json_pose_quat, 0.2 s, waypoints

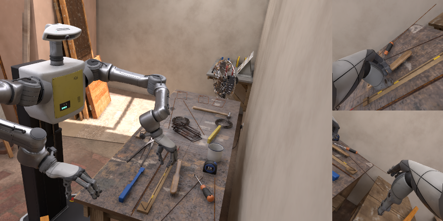R 552 -422 174, 42 7 -91, 89 16 42, 104, tips 9 -10 133, 25 112 135, 7 113 135, -11 113 131. L 688 14 92, 0 0 -100, -99 -11 0, 15, tips 16 -35 134, 25 -66 135, 6 -67 135, -11 -68 131. Base. Camera 1072 -1027 865, -33 85 -41, 91 40 9
{"right": {"position": [0.552, -0.422, 0.174], "rotation": [0.141, 0.626, 0.749, 0.165], "gripper": 0.104, "thumb": [0.009, -0.010, 0.133], "index": [0.025, 0.112, 0.135], "middle": [0.007, 0.113, 0.135], "ring": [-0.011, 0.113, 0.131]}, "left": {"position": [0.688, 0.014, 0.092], "rotation": [0.000, -0.744, 0.668, 0.002], "gripper": 0.015, "thumb": [0.016, -0.035, 0.134], "index": [0.025, -0.066, 0.135], "middle": [0.006, -0.067, 0.135], "ring": [-0.011, -0.068, 0.131]}, "base": [0.000, 0.000, 0.000]}

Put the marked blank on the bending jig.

{"right": {"rotation": [0.139, 0.627, 0.749, 0.165]}, "left": {"rotation": [0.001, -0.744, 0.668, 0.001], "gripper": 0.017, "thumb": [0.016, -0.034, 0.134], "index": [0.025, -0.068, 0.135], "middle": [0.006, -0.068, 0.135]}}
